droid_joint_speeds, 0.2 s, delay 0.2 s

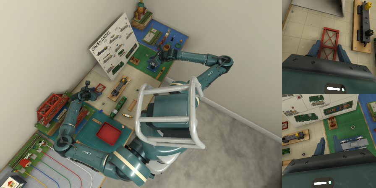R joints 67 109 -77 131 -106 40 24, 389 -413 147, 64 9 -76, 14 -99 0, 27. L joints 77 24 -99 73 -65 39 -51, 544 -17 16, 9 -68 -73, -99 -13 0, 55. Torso joints 415. Base. Camera 71 231 1057, 19 -39 -90, -77 -63 11

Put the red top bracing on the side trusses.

[0.00, 0.00, 0.00, 0.00, 0.00, 0.00, 0.00, 0.75, 0.19, 0.07, 0.01, 0.17, -0.01, 0.08, 0.19, 0.56, 0.000, 0.000, 0.000, 0.00]
